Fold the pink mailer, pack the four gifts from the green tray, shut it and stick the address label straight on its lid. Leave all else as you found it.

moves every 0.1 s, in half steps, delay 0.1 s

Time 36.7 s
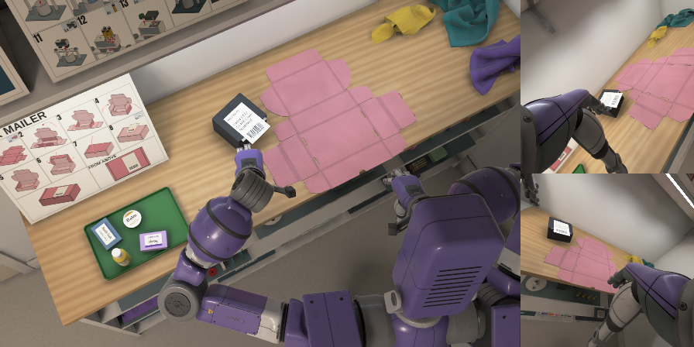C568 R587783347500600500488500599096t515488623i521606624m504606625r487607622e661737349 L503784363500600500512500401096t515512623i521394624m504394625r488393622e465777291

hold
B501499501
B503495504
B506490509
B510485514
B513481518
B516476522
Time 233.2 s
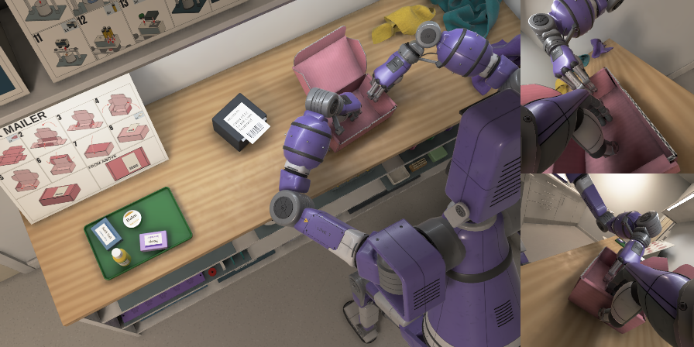C568 R596826447482597487421478443020t516531623i523566625m507566625r490543556e682790430 L569833428500600500419500441037t515479624i524427625m507427625r490460566e528810351

R502498506484500524500i500499499m500499499 Li500500501
R501504504489500515500t501501499i500498499m500498499 Lt500501500
Rt500502500i501499500m499499500r500497510
Rt500508499i500496500m499496500r500498508
Rt501515496i500493498m499493498r500499504 Lm500499501
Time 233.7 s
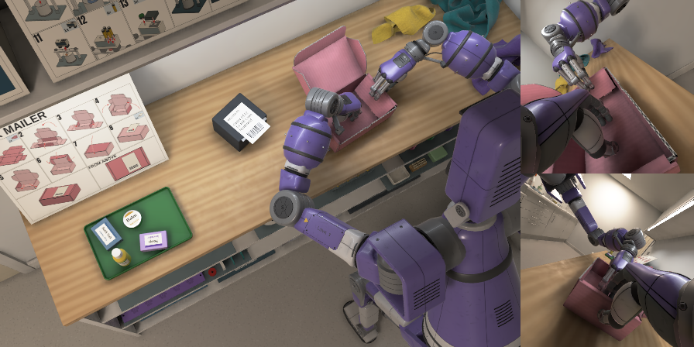C568 R596825447468592477425461446022t516530623i523567625m507567625r490540561e683793429 L569833428500600500419500441038t515480624i524427626m506427625r490460566e528810351

Rt502524492i499488497m499488496r500501498 Lt501500500
R498510501t504534484i498482494m499483492
R496516500t504534482i498484494m499484492r500500497
R496520500499500498500t504534482i497483493m499483492r500501497 Li500499500
R497524499500500496500i497482493
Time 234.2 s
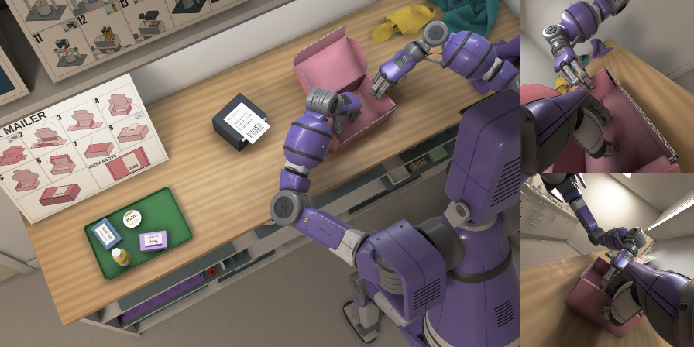C568 R596825448468592478425461446010t516537622i523562624m507562624r490541560e683793429 L569833428500600500419500441037t515480624i524427626m506427625r490460566e528810351

R497528499503500492500r500501497
R496530500507500491500t505533482m498483492r500501498
R495534498509500486500 Lt499500500
R493536499512500480500 Li500500501
R493540499512498476500
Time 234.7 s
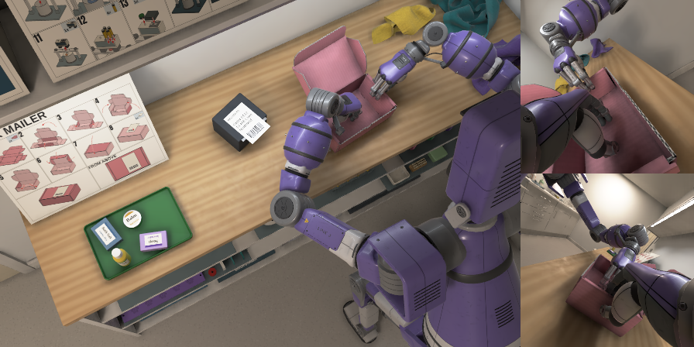C568 R596826448474595483423469444010t515537622i522562624m506562623r490543556e683791430 L569833428499600500419499441038t515479624i524427625m506427625r490460566e528810351

R495542498512500476500
R496544500510500481500
R498546501
hold
hold
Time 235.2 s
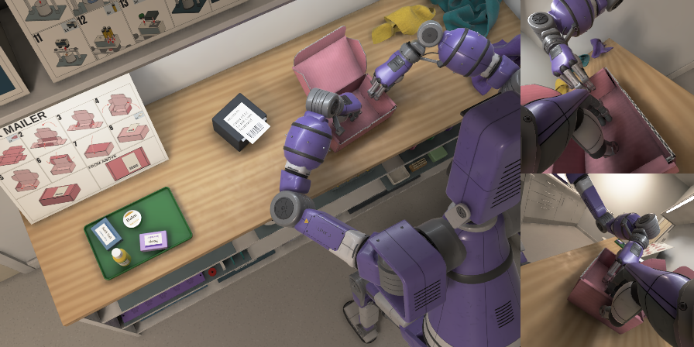C568 R596826447484598490421482442011t516536622i522562624m506562622r490543556e681788430 L569833428499600500419500441038t515480624i523427626m506427625r490460566e528810351

Rt504528487i499486496m499487496r500501499
Rt502521492i500490498m500491498
Rt501514495i500494498m500494499 Li501500500
Rt501510498i500495499m500495500
R500542500500500494500t500507499i500495499m500496500
R501530502
Rt501509497 Li501501501
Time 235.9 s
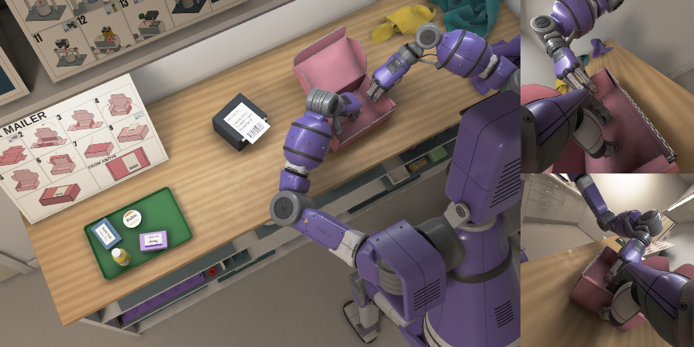C568 R595829447486598490420483442016t515534623i524565625m507565625r490544555e681789430 L569833428499600500419500441038t515479624i524426625m506427625r490460566e528810351

R501520504500500496500t502519493i498489497m499489496r500499501
R501512504t504532485i497482494m499483493
R503506503499500498500t505536481i497479492m499480491
R503500503497500503500t505536481
R503492503494500507500e508496499
